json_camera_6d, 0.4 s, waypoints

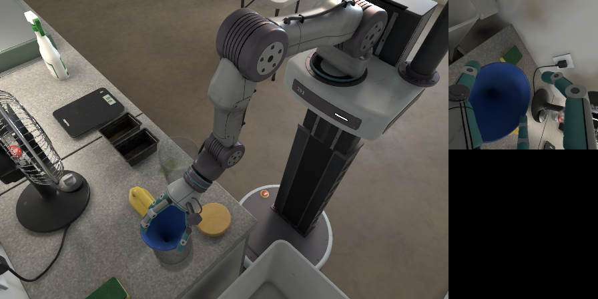R -147 168 676, -65 75 14, -76 -65 -4, 102, tips 0 -69 122, 31 18 124, -60 35 122. Camera 858, 2 -61 -79
{"arm": {"position": [-0.147, 0.168, 0.676], "rotation": [-0.064, 0.130, -0.989, -0.758, -0.651, -0.036], "gripper": 0.102, "thumb": [0.000, -0.069, 0.122], "index": [0.031, 0.018, 0.124], "middle": [-0.060, 0.035, 0.122]}}

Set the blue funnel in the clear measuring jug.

{"arm": {"position": [-0.147, 0.126, 0.622], "rotation": [-0.059, 0.138, -0.989, -0.761, -0.647, -0.045], "gripper": 0.087, "thumb": [0.000, -0.053, 0.126], "index": [0.030, 0.018, 0.124], "middle": [-0.039, 0.024, 0.127]}}
